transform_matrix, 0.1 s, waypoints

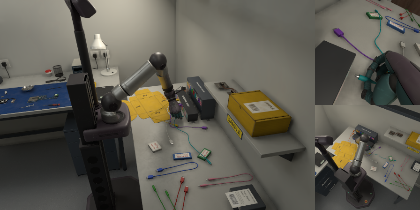R 505 133 871, 28 -2 -96, -5 -100 0, 0, tips 16 36 106, 20 55 108, 7 46 62, -10 43 56, -22 42 51. Base. Camera 151 -1165 1819, 13 84 -53, 98 -17 -4
matrix: 0.960 -0.052 0.276 0.505 -0.049 -0.999 -0.017 0.133 0.277 0.003 -0.961 0.871; gripper: 0.000; thumb: 0.016 0.036 0.106; index: 0.020 0.055 0.108; middle: 0.007 0.046 0.062; ring: -0.010 0.043 0.056; little: -0.022 0.042 0.051
base: 0.000 0.000 0.000

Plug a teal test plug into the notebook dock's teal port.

matrix: 0.959 -0.050 0.277 0.508 -0.047 -0.999 -0.016 0.134 0.278 0.002 -0.961 0.870; thumb: 0.018 0.042 0.103; index: 0.020 0.048 0.104; ring: -0.010 0.043 0.055
